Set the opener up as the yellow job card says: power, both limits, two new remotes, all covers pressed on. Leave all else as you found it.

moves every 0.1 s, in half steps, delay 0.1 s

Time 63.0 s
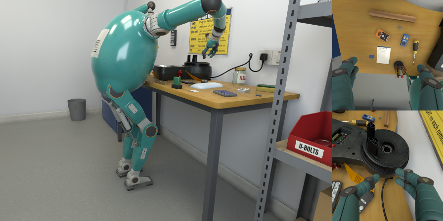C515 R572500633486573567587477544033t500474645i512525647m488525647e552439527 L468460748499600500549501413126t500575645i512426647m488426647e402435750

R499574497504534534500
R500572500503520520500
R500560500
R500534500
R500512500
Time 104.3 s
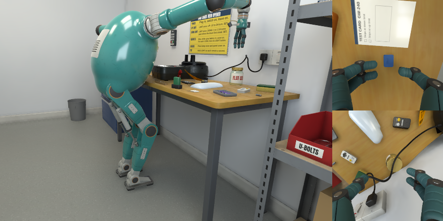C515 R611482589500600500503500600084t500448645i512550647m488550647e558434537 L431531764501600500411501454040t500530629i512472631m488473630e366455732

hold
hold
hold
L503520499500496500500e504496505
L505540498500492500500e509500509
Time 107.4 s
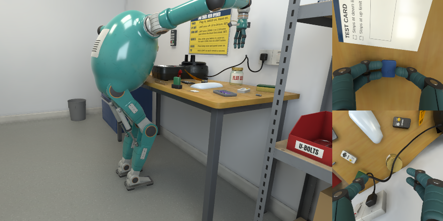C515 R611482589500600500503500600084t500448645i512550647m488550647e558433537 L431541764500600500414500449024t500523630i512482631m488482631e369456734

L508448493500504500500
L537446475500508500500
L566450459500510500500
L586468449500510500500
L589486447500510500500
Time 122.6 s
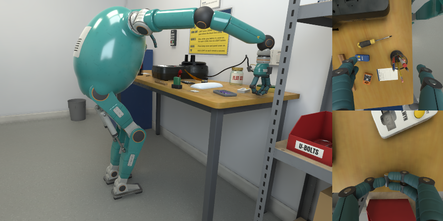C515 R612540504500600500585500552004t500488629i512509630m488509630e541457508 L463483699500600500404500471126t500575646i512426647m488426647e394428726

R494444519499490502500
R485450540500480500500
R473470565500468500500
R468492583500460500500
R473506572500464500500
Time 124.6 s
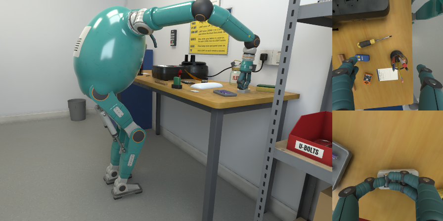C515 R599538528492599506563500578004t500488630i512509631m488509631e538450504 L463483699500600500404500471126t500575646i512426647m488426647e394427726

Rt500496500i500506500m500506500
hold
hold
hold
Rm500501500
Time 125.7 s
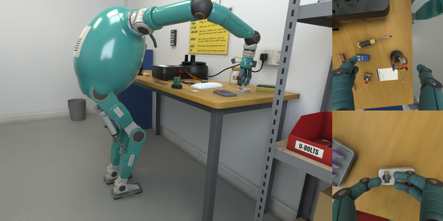C515 R599533528492599506563500578028t500476630i512522631m488522631e537448503 L463483699500600500404500471126t500575646i512426647m488426647e394427726

R501478523503500490500t500483515
R502490533504500484500
R504498541505502482500i500504503m500505503
R504502541505502482500
R503500536506500485500i500502501
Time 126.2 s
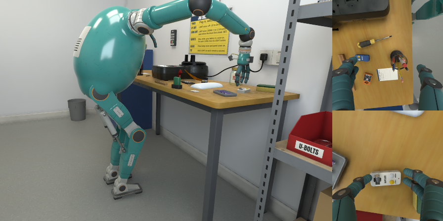C515 R600530537505599510563489577070t500456646i512543646m488543646e534445500 L463483699500600500404500471126t500575646i512426647m488426647e394427726

R500500521503500490500t500499500
R501502507t500499500
R500512500
R501522498
R506516494
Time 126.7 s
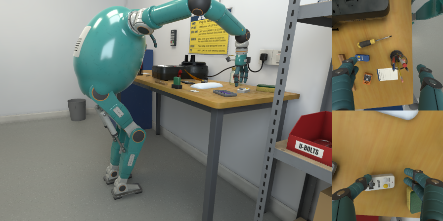C515 R600531540510599511562485577071t500455646i512544646m488544646e534444500 L463483699500600500404500471126t500575646i512426647m488426647e394427726

R509504491
R512500491
R512500491
R507500495
R504498497
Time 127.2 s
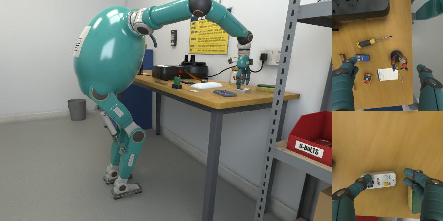C515 R603533538510599512562485577072t500455646i512544646m488544646e535446501 L463483699500600500404500471126t500575646i512426647m488426647e394427726

R501490498
R503482499
R512486495
R521494491
R515500494
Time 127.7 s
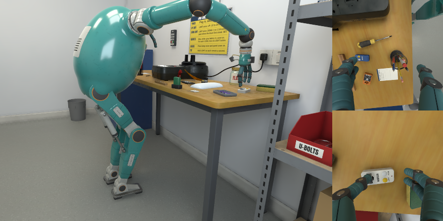C515 R606530537510599511562485577072t500455646i512544646m488544646e535446502 L463483699500600500404500471126t500575646i512426647m488426647e394427726

hold
R500500500
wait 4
R502500501
hold
hold
hold
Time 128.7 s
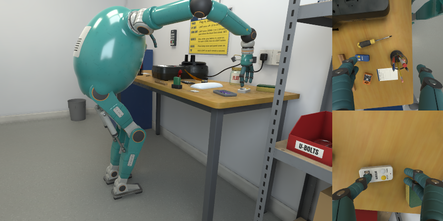C515 R606530537510599511562485577072t500455646i512544646m488544646e536447502 L463483699500600500404500471126t500575646i512426647m488426647e394427726

R497502501
R495506502503500499500
R496510500
R500512500
hold
R500510500
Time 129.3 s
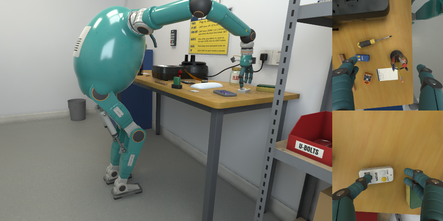C515 R606531537510599513562484577072t500455645i512544646m488544646e536447502 L463483699500600500404500471126t500575646i512426647m488426647e394427726

hold
hold
R502512501t500499500
R502516501
R502520501
R502522501
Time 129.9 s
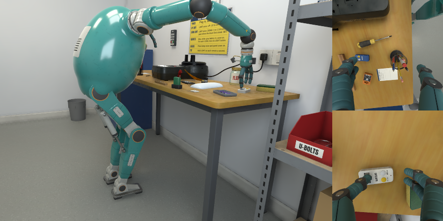C515 R606531537510599512562485577072t500455645i512544646m488544646e536447502 L463483699500600500404500471126t500575646i512426647m488426647e394427726

R502522501t500500501
hold
hold
hold
Rt500501501
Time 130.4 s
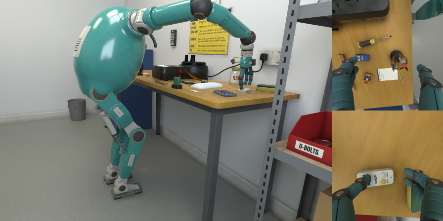C515 R606533538509599512563485577072t500454645i512544646m488544646e537448503 L463483699500600500404500471126t500575646i512426647m488426647e394427726

hold
R501512498
R504516497
R504518497
R504520497
R504520497
hold
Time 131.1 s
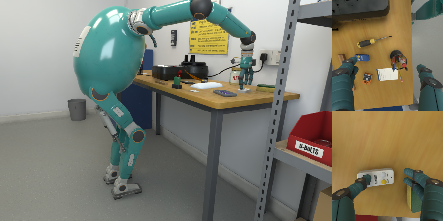C515 R606533537509599512563485576072t500455646i512544646m488544646e537448503 L463483699500600500404500471126t500575646i512426647m488426647e394427726

R504520497
hold
hold
R505522496
R506524497t500501500
hold
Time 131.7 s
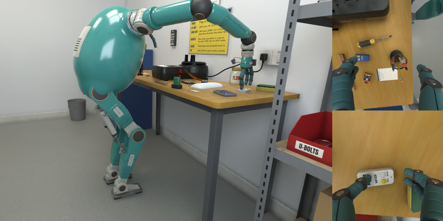C515 R606534537509599511563486576072t500455645i512544646m488544646e537448504 L463483699500600500404500471126t500575646i512426647m488426647e394427726

R505522498
Rt500501501
hold
hold
R503504499
R500486500
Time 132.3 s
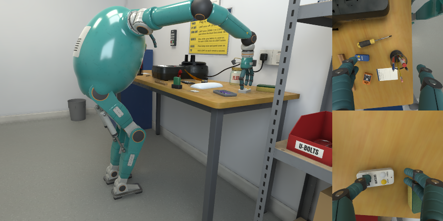C515 R607534537508599511563486577072t500455645i512544646m488544646e537449504 L463483699500600500404500471126t500575646i512426647m488426647e394427726

R500464500t500501501
R500446500
R500448500t500499499
R500460500t500499499
R500480500
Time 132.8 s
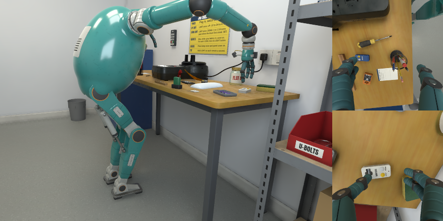C515 R607522537510599513562484577071t500455645i512544646m488544646e535445501 L463483699500600500404500471126t500575646i512426647m488426647e394427726

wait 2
R500500500
R497498501
R480492498499504502500
R460486494498508503500t500504495i500496494m500496494
R431490489497510505500t500508491i500488484m500488484
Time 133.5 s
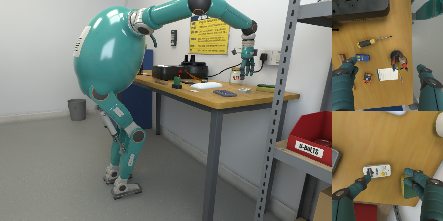C515 R605521537510599512563484576072t500455645i512544646m488544646e533443500 L463483699500600500404500471126t500575646i512426647m488426647e394427726

R408498485497514505500t500512485i500488485m500488485
R395500483496516507500t500511488i500490490m500490490
R395500483496514507500t500508493i500497497m500497497
R393500482496514507500t500503499i500500499m500500499e434476463
R393500482496516507500t500495506i500499499m500499499
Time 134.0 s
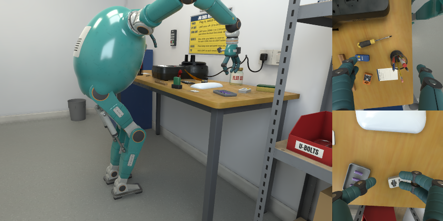C515 R578519532506600507574491567042t500471630i512529631m488530631e515433487 L463483699500600500404500471126t500575646i512426647m488426647e394428726

R394500484496516507500t500493504i500498500m500498500
R395502483494514506500t500501498
R395502483494514506500i500499500
R397504484496516507500t500502497i500499500
R409524486497514505500t500502498i500497499m500498499e452486492
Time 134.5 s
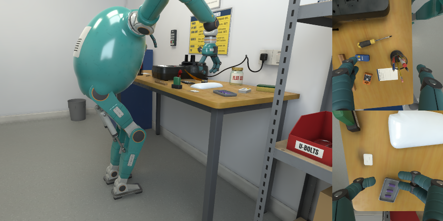C515 R549520527502600502583497556042t500469630i512528631m488528631e496426482 L463483699500600500404500471126t500575646i512426647m488426647e394428726

R429548488495510504500t500502499i500501500m500501500
R463558493i500501500m500501500
R488556498t500501500
R500536500
hold
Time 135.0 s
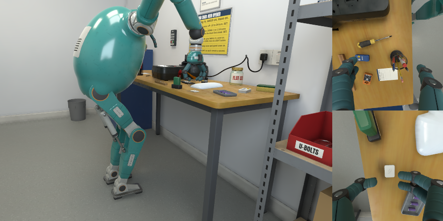C515 R536532525500600500586500551040t500471629i512528630m488528630e498426482 L463483699500600500404500471126t500575646i512426647m488426647e394428726

R500500500
hold
R502502501
R506520501500502500500
R509536500
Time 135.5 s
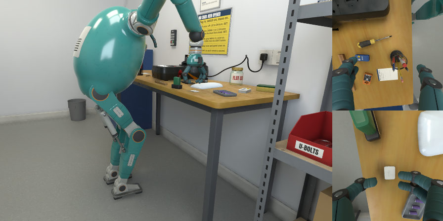C515 R537533525500600500586500551040t500471629i512528630m488528630e500427482 L463483699500600500404500471126t500575646i512426647m488426647e394428726

R509542500
R507540499503502499500
R503528499
R501518498500500500500
R500508500
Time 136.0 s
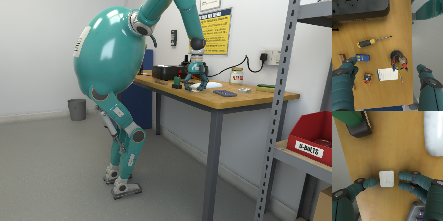C515 R538543525500600501587500549040t500471629i512528630m488528630e506430484 L463483699500600500404500471126t500575646i512426647m488426647e394428726

Rm500500501
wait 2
Rt500505501i500496501m500496501
R500502500
Ri500496501m500496501
Rt500503500i500495500m500495500
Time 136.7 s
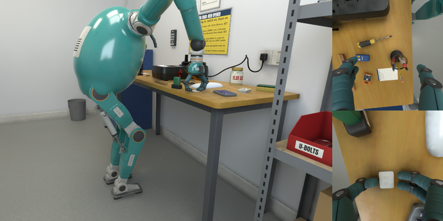C515 R539543525500600500587500549035t500474629i512526630m488526630e506430484 L463483699500600500404500471126t500575646i512426647m488426647e394428726

R498502499i500495500m500495500
R498500499t500497500i500495500m500495500
R500500500i500495500m500495500
Ri500495500m500495500
R500502500i500495500m500495500
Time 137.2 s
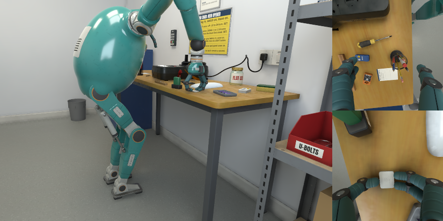C515 R539543525500600500587500549027t500474629i512518630m488518630e506430484 L463483699500600500404500471126t500575646i512426647m488426647e394428726

Ri500495500m500495500
Ri500495500m500495500
Ri500501500m500498500
Rt500506500i500500499m500500499
Rt500508499i500499499m500500499
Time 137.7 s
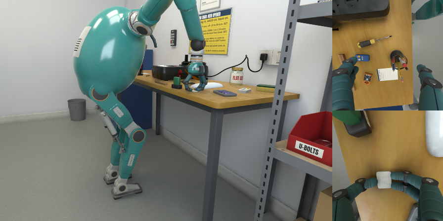C515 R539543525500600500587500549025t500472629i512514630m488514630e506430484 L463483699500600500404500471126t500575646i512426647m488426647e394428726

R500500500m500499499
Rt500505499m500497499
Ri500496499
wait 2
R500494500
R500484500
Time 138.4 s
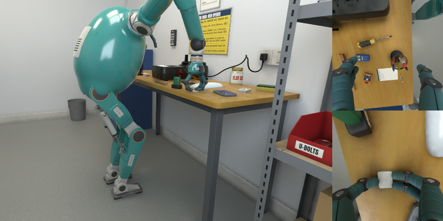C515 R538542525500600500587500549023t500475630i512515631m488515631e506430484 L463483699500600500404500471126t500575646i512426647m488426647e394428726

R502466501500498500500
R509450500500494500500
R535440499500490500500
R565434498500488500500
R584438497500486500500
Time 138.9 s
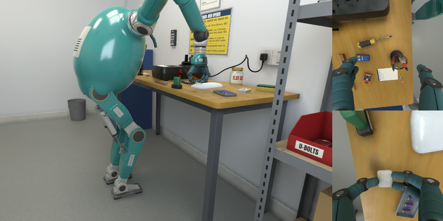C515 R546528525500600500584500555023t500475630i512515631m488515630e501427483 L463483699500600500404500471126t500575646i512426647m488426647e394428726

R591450498500484500500
R597466499500484500500
R602480497500484500500
R605492497500484500500
R605498497500484500500
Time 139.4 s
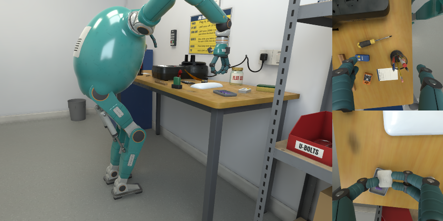C515 R573520524499600501574500567023t500475630i512515631m488515630e514433487 L463483699500600500404500471126t500575646i512426647m488426647e394428726

R607502498499484497500
R605506497499486497500
R599524495498486499500
R587542496498486499500e564538554
R568548497499490497500e550534546
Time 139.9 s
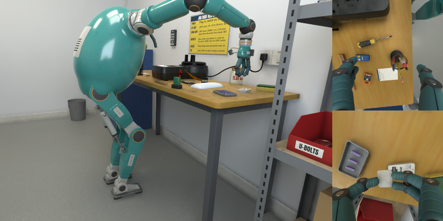C515 R600525524499600501564500577023t500475630i512515631m488515630e533444499 L463483699500600500404500471126t500575646i512426647m488426647e394428726

R549540498
R524526495
R508508498
hold
hold
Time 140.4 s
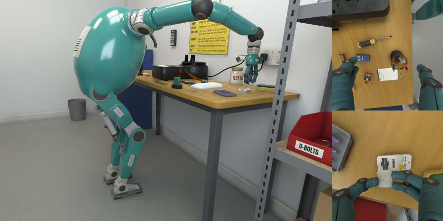C515 R606530524500600501563499578023t500475630i512515631m488515630e538448504 L463483699500600500404500471126t500575646i512426647m488426647e394428726

R486512508t500505498i500497498m500498500
R476522519499500502500
R477528517
R484530512
R492526507498500499500
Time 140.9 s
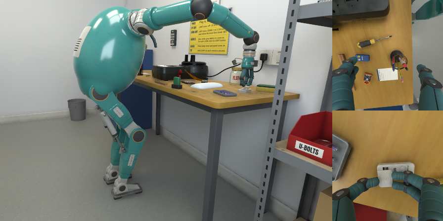C515 R602536527499600500563500578023t500475630i512516631m488516631e537449503 L463483699500600500404500471126t500575646i512426647m488426647e394428726

R498518503t500503498
Rt500501500i500499500m500499500
Rt500499500i500501500m500501500
Rt500498500i500503500m500503500
Rt500496500i500504500m500504500
Rt500495500i500508500m500508500
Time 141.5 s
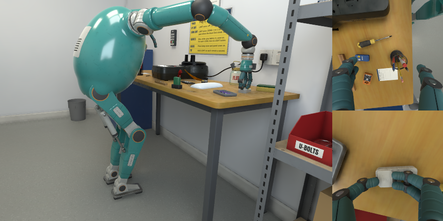C515 R602538527500600499563501578025t500474630i512516631m488516631e537449504 L463483699500600500404500471126t500575646i512426647m488426647e394428726

Ri500510500m500510500
Rt500499500i500508500
Rt500501500
hold
hold
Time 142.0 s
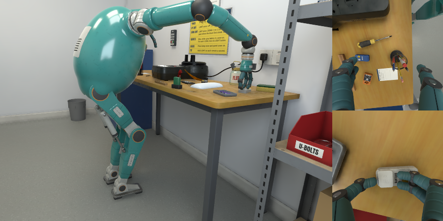C515 R602538527500600500563500578039t500471630i512527631m488527631e537450504 L463483699500600500404500471126t500575646i512426647m488426647e394428726

hold
R497488496
R493478492
R485482482
R478496474
R479506472
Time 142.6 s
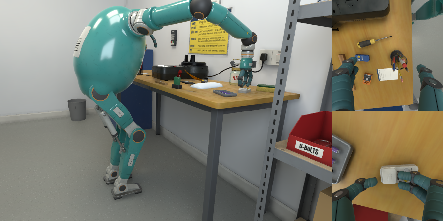C515 R599535525500600499563500578039t500471630i512527631m488527631e534447500 L463483699500600500404500471126t500575646i512426647m488426647e394428726

R484512480502500501500
R491518491
R497520496
R500520500
R498524499
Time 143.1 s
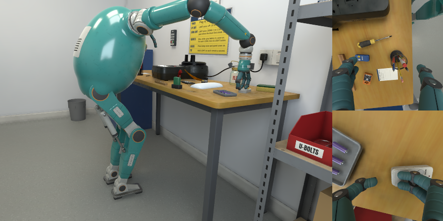C515 R597538521500600501563499578038t500471630i512526630m488527630e533447499 L463483699500600500404500471126t500575646i512426647m488426647e394428726

R499528497m500501501
R497532496m500502502
R496532495i500503504m500503504
Ri500504505m500504505
Ri500505506m500505506
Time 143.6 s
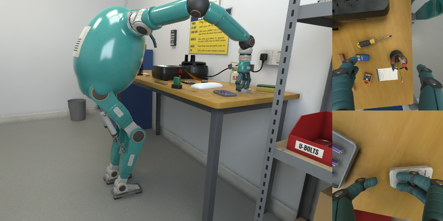C515 R597539522502600502563497578036t500471630i512524627m488524627e533447499 L462483699500600500404500471126t500575646i512426647m488426647e394428726

R494528494495500504500i500506507m500506507
Ri500507507
Ri500507508m500507508
R496526495i500508508m500508508 L507496499500502500500
R496508495i500509508 L520482504501512494500
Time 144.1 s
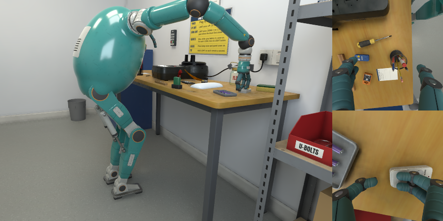C515 R597539522503600502563497578036t500471630i512524628m488525628e533447498 L462483699500600500404500471126t500575646i512426647m488426647e394428726

R496486495m500509507 L538468510502522485500
R497464501497496505500 L563468519503536479500
R496444511501492503500t500498500i500507502m500506502 L583478528504544472500
R481432535503488502500t500493504i500508505m500508505 L593490534508548470500
R463434562503482502500t500487512i500510510m500510510 L595498535510548469500
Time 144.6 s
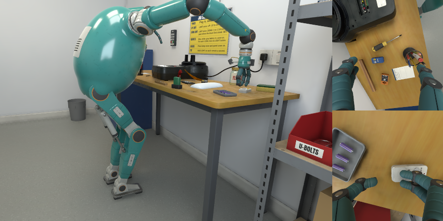C515 R595530523500600502560499580046t500471630i512534636m488534636e530443496 L479477704518598500402518500126t500575646i512426647m488426647e397424725

R453446579505478503500t500477514i500514509m500515509 L595506535513548468500
R450460586505478503500t500474511i500522507m500522507 L593516534516546468500
R447474592505480503500t500470505i500527503m500527503 L588536531519546467500
R445484595507480504500t500478502i500523501m500523501 L578554528519544470500
R443490594507478504500t500485499i500514499m500514499 L561554522513528480500
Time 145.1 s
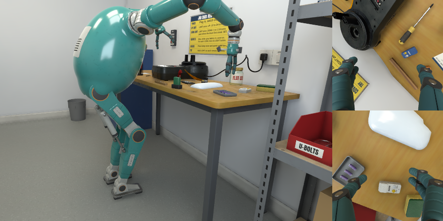C515 R582518545498600506543496590113t500435646i512565647m488565647e528440496 L504482713545589499421541545126t500575646i512426647m488426647e405423725

R445490595506478501500e515498515 L541546516508512490500
R445488595507480499500e519498520 L521528507503504495500
R444488597508480502500e525502525
R443490594508480502500t500499500 L500502500e498506503
R443488594506478501500
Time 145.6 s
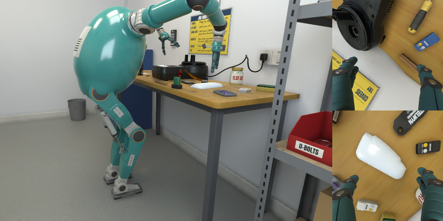C515 R566514571495599511524490596126t500425645i512574646m488574646e534440502 L512489716552586499429544554126t500575646i512426647m488426647e409423725

R445488595507478499500
R445488595509480500500
R443488594509480500500
R443488594507480499500e537506562
R445488595507480499500e538504572
